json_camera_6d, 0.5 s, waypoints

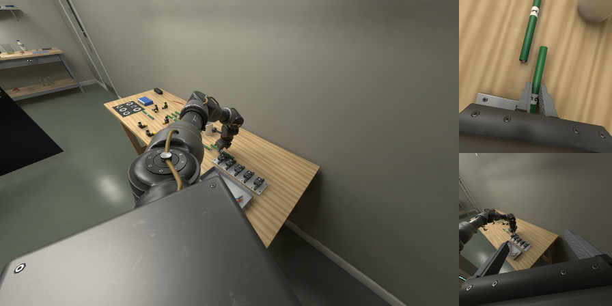R 336 76 77, -4 -44 90, 100 -9 0, 110. L -61 -23 994, -31 49 82, 66 -51 55, 15. Base. Head 62 43. Camera 1529, 0 -73 -68
{"right": {"position": [0.336, 0.076, 0.077], "rotation": [-0.084, -0.895, -0.438, 0.996, -0.094, 0.001], "gripper": 0.110}, "left": {"position": [-0.061, -0.023, 0.994], "rotation": [-0.690, -0.705, 0.163, 0.657, -0.515, 0.551], "gripper": 0.015}, "base": [0.000, 0.000, 0.000], "head": [1.080, 0.746]}

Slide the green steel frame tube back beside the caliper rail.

{"right": {"position": [0.335, 0.077, 0.077], "rotation": [-0.084, -0.895, -0.438, 0.996, -0.094, 0.001], "gripper": 0.110}, "left": {"position": [-0.031, -0.048, 1.015], "rotation": [-0.690, -0.705, 0.163, 0.657, -0.515, 0.551], "gripper": 0.012}, "base": [0.000, 0.000, -0.001], "head": [1.079, 0.746]}
